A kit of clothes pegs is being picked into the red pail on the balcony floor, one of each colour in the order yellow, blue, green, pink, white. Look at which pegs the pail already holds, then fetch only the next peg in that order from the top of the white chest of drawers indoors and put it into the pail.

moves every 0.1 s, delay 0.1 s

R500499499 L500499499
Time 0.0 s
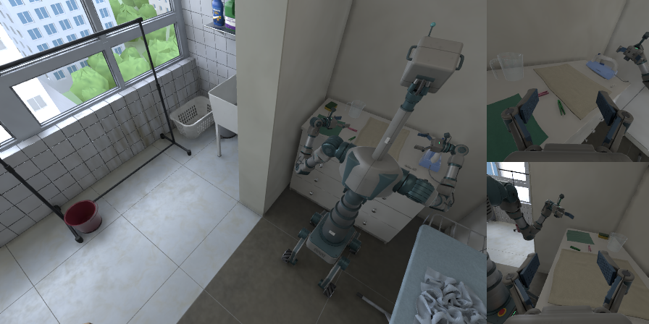C548 R762756531414508551548480585096e778799445 L672766585597512520522484404096e601824532

R500498501499501498500 L507501499500499503500
R500497504496504494500 L518505499500498507500
R500497508493506490500 L529510499500497511500
R500497511492507488500 L536513499500496515500
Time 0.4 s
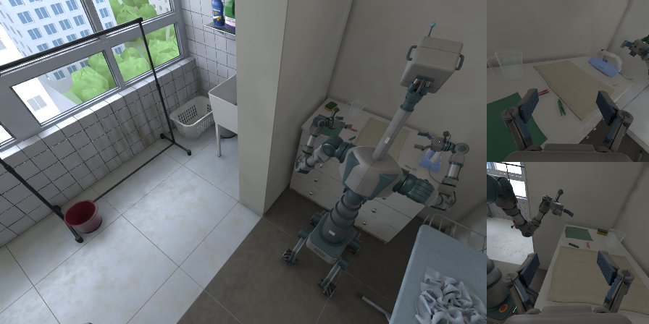C548 R762756532417515553551481584096e779797445 L677769586596519522525486404096e602824534

R501497512491509487500 L540514499499496516500e514488534
R501497511491509487500 L541514499499495516500e523488535
R501497511491509487500 L540514499500495517500e528486535
R500496511491509486500 L540514499500496517500e534485534
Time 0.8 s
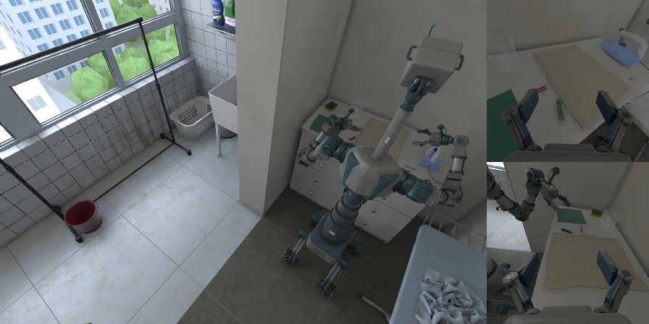C548 R762755538429538559557482580096e785788447 L696776585587542528534492406096e607819547

R501496510492508487500 L536513499499496515500
R501497508493506490500 L530510498499496513500
R500497504496504493500 L520505498500498509500
R499498501499502497500
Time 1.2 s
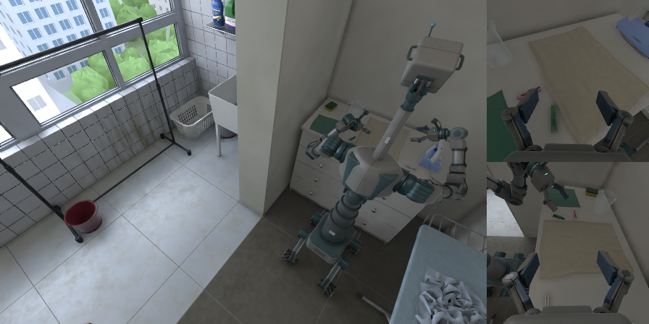C548 R763755543444556560562480576096e788779451 L711782585574559532540499408096e622813559

R499498499 L500499499
hold
hold
hold
R499498499
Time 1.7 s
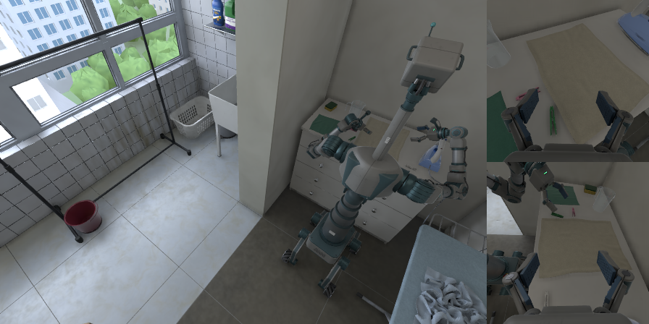C548 R763755543445557561563480575096e789778451 L711782585573560532540500408096e624812561

R498497498 L499497498
hold
hold
hold
B498501501
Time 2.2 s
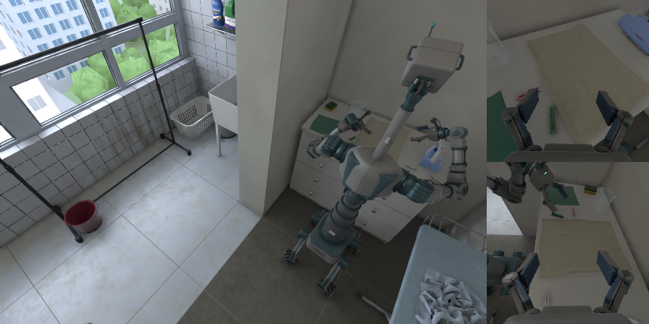C548 R763754543445557561563480575096e789778451 L711782585573560532540500408096e624812561

B492502504
B483503508
R496497498 B475505511
B467507515
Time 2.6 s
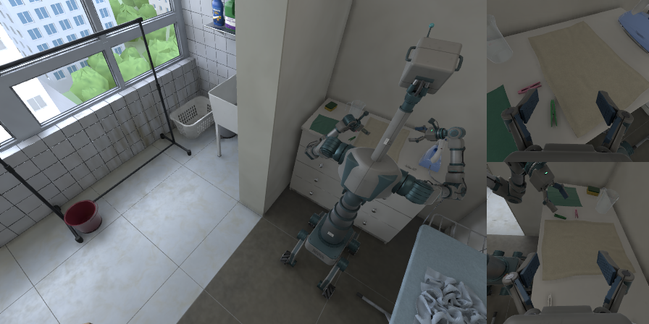C548 R758754541444557560561480576096e786778450 L706782583573561533541500409096e620812558

B459509519
B453510522
B448511524
B442511526
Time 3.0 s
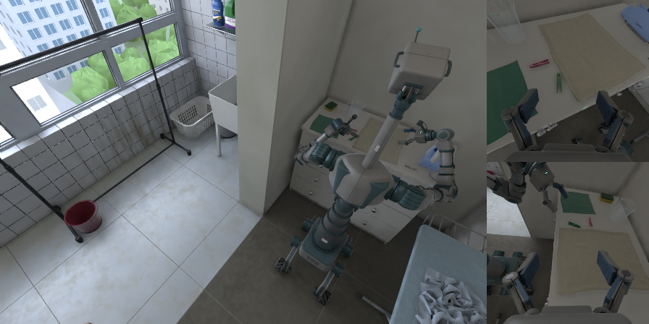C548 R737754535440557556556480580096e772778447 L682782574570560537547500412096e600812545

B438512528
B435512530
B434512531
B432513531
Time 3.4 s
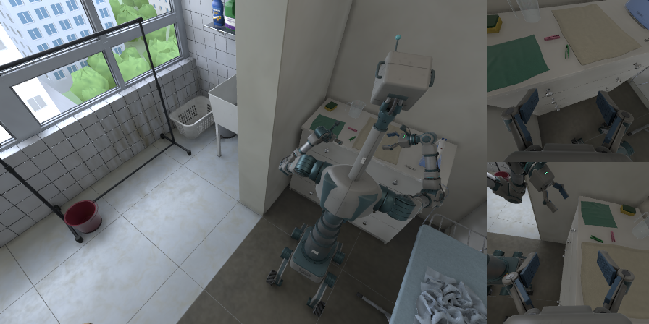C548 R707754524436557551549480585096e751778439 L649782557567560543554500416096e571812522

B433514531
B434513530
B435512530
B439512528
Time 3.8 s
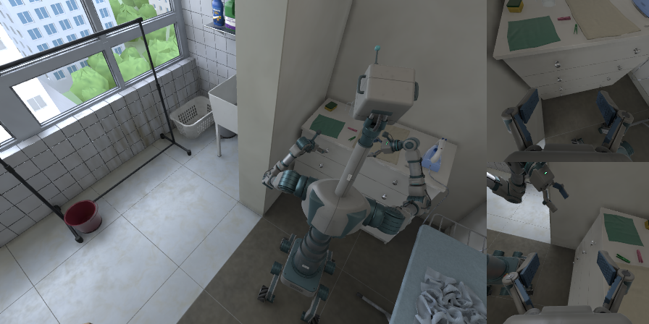C548 R677754509431557545541480589096e729778429 L616782537563560549562500422096e542812494

B444512526
B450510523
B454509521
B461508518
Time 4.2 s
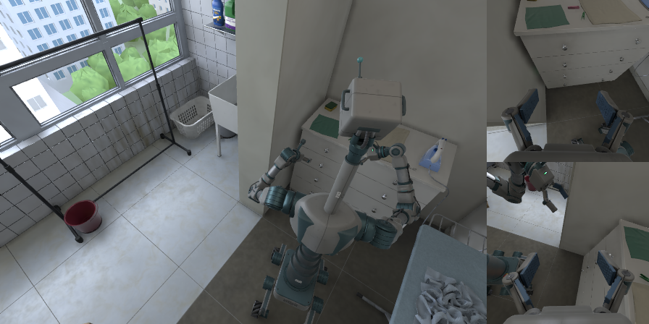C548 R653754495428557539534480592096e711778419 L591782518559560554568500427096e519812469

B469506515
B477505511
B485503507
B494502503
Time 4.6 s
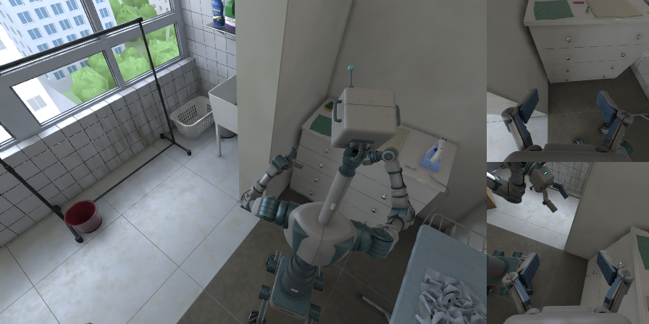C548 R641754486427557536530480593096e701778412 L578782507556560557571500429096e507812453

B499504502
B500511506
B499520511
B499530515
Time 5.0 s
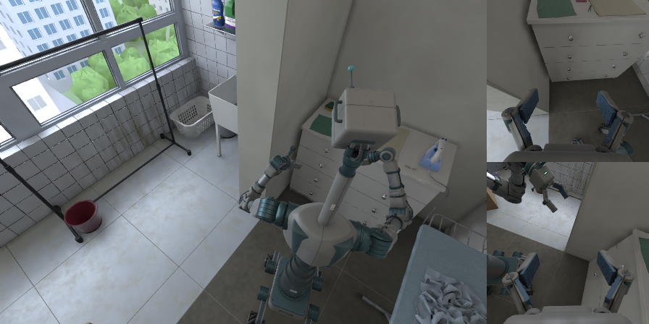C548 R638755488425557535529480594096e697778413 L575782507555561558572501431096e503812451

B498538519
B497545524
B497551528
B497557531
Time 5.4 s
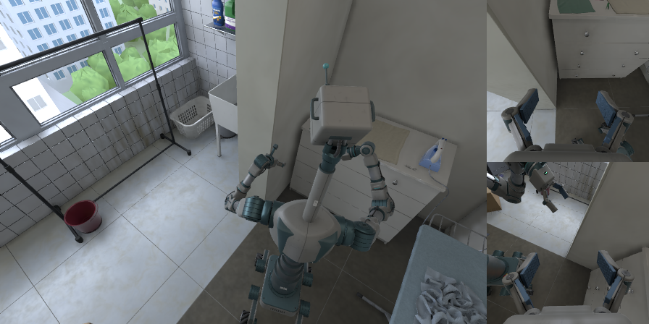C548 R612754496424557530522480595096e678778425 L547782511551560561577500436096e482812450

B496561533
B495564535
B495566537
B495568537
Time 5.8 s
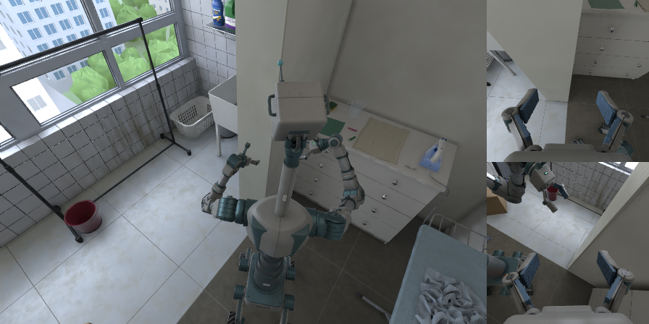C548 R572754506421557522512480597096e647778441 L506782514545560566583500444096e449812447

B495568536
B495566536
B495562535
B496558532
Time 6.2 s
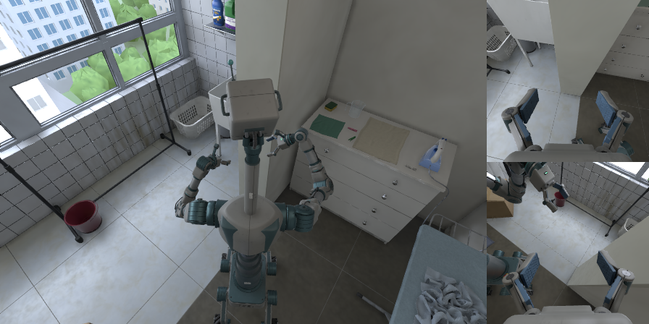C548 R527754512419557513501480598096e610778456 L461782512537560571589500454096e413812440

B496553528
B497547525
B498540522
B498532518
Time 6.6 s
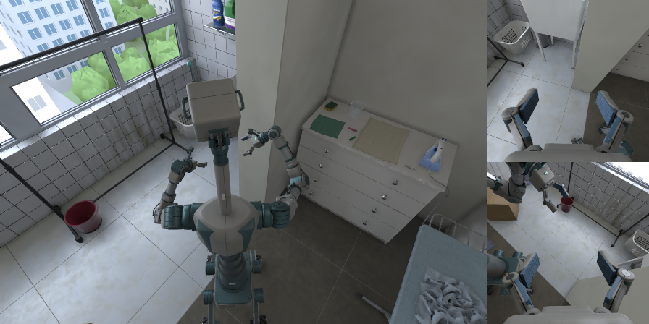C548 R493754512418558506493480598096e579778464 L427782507531560573592500461096e384812431

B498523513
B499515508
B500506504
B503502503
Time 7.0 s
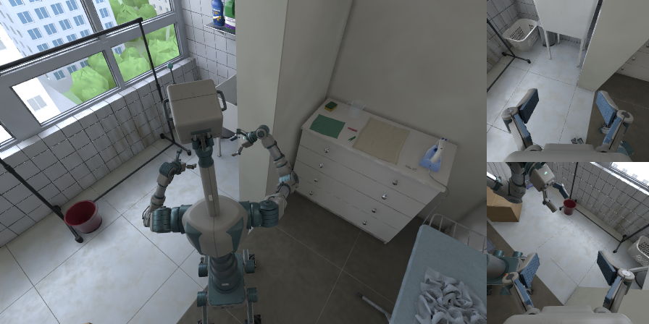C548 R479754512418558503489480597096e565778466 L413782504529560575593500464096e372812426

B508504507
B514509512
B520514517
B526518522
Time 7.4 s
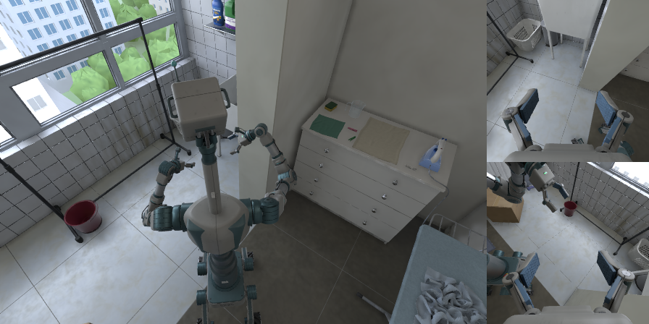C548 R476754516418557501487480597096e561778472 L410781507526560575594501467096e368812426

B531520527
B535523531
B539525535
B543528539
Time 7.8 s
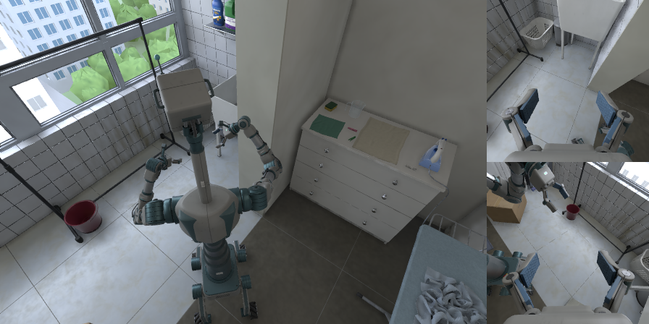C548 R451754529418557493478480595096e542778492 L386782515519560577597500476096e354812430

B547531543
B550534546
B554536548
B556538550
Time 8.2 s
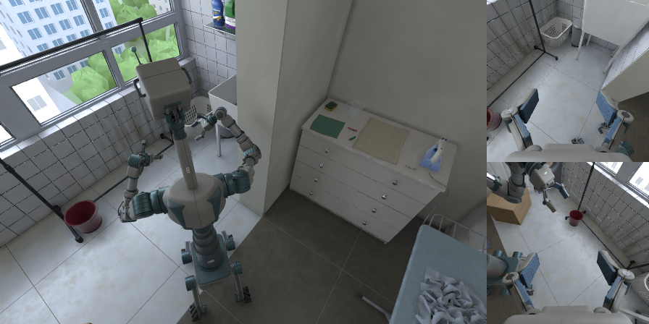C548 R416754545420557482465480592096e512778519 L353782522509560579599500489096e334812433

B557539552
B557539553
B558540554
B559541554
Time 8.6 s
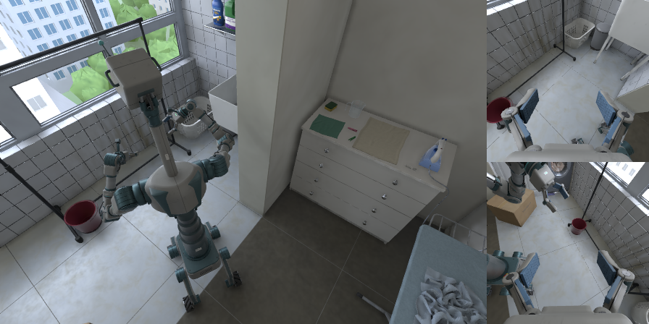C548 R370754558424557470451480585096e470778547 L312782525496560580600500505096e308812434

B558540552
B557539552
B555537551
B553535548
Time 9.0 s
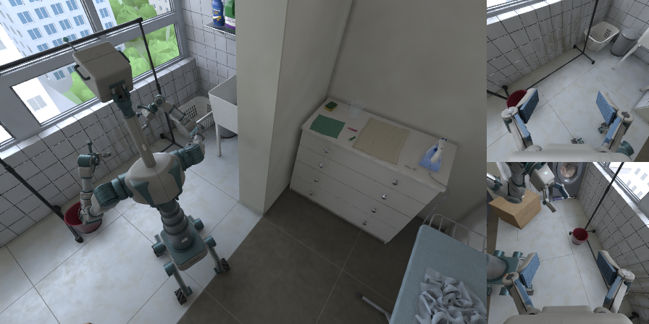C548 R322754563430557458438480576096e422778569 L270782521483560578598500521096e281812431

B551534546
B547532543
B544530540
B540527536
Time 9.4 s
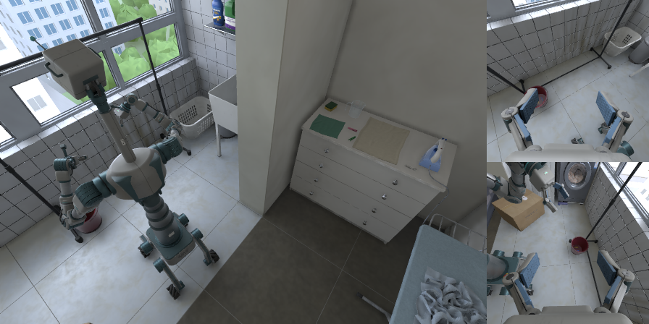C548 R281754561436557448428480566096e379778581 L236782512472560575594500535096e258812424

B535524532
B530520528
B526516523
B521513518
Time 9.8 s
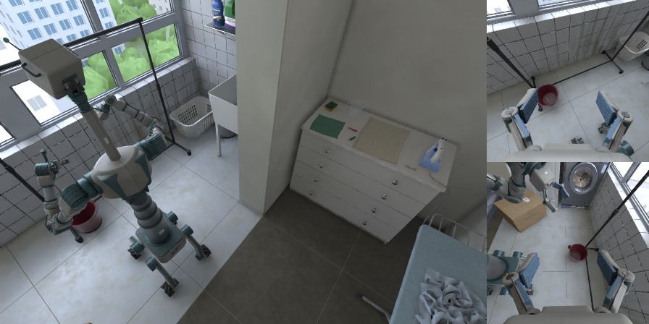C548 R254754555442558443422480559096e347778586 L214782503466560572590500543096e243812417

B514509513
B508505507
hold
hold
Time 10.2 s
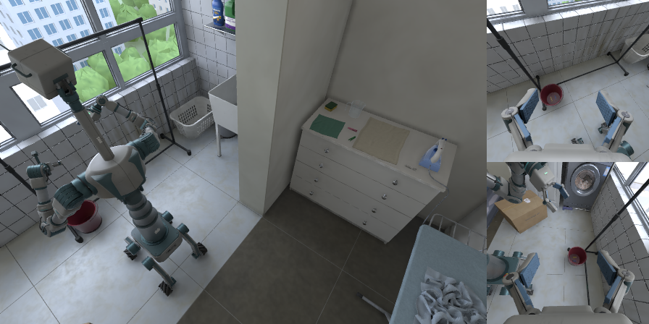C548 R244754553444557441420480557096e334778587 L206782499463560571589500546096e237812415

hold
hold
hold
hold
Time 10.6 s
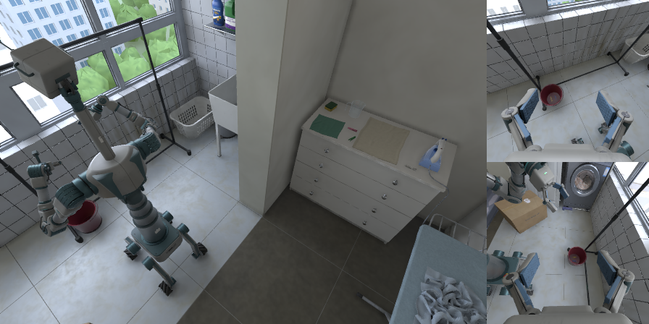C548 R245754554443557441420480557096e334778587 L206782500463560571589500546096e237812415

hold
hold
hold
B497498497
B491495492
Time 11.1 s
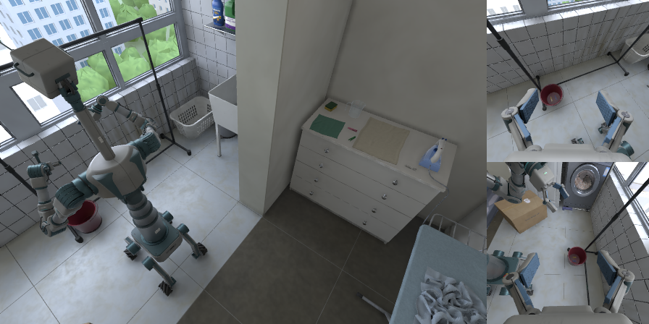C548 R245754554443557441420480557096e334778587 L206782500463560571589500546096e237812414

B485491487
B479487482
B473484477
B468482472
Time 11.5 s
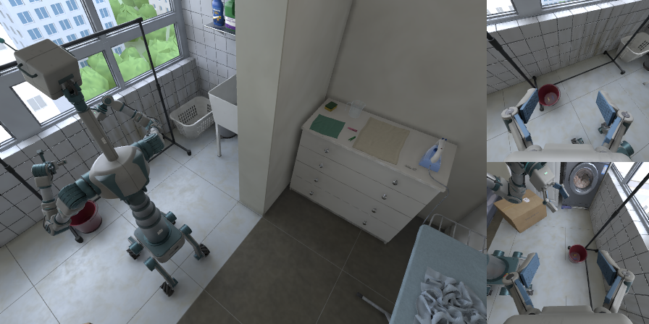C548 R255754556441558443422480560096e346778586 L214782503466560572590500543096e242812417

B463480467
B458477463
B453475460
B449473457
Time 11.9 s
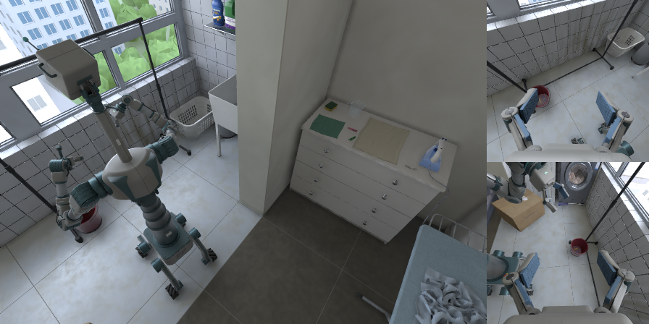C548 R284754561436557449429480567096e377778581 L238782512473560575594500534096e257812424

B445471453
B443470450
B441469449
B439468447
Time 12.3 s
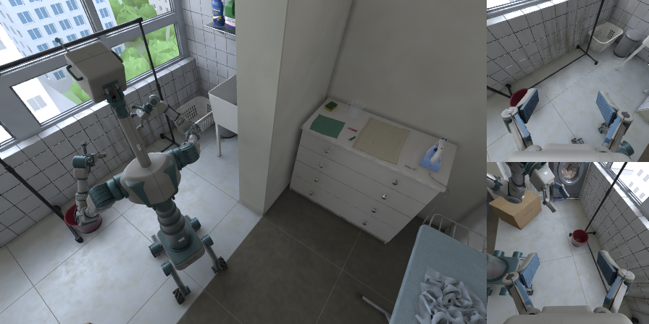C548 R325754562429557459439480577096e420778569 L273782520484560578598500520096e279812430

B438467446
B437467446
B437467446
B438468446
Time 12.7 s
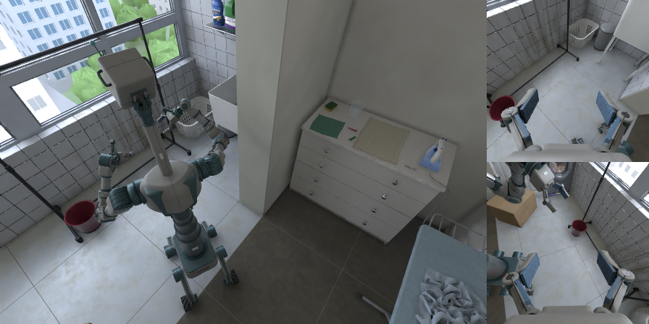C548 R373754556423557471453480586096e467778547 L315782524497560580600500503096e305812433

B439468448
B441469449
B444470451
B447472454
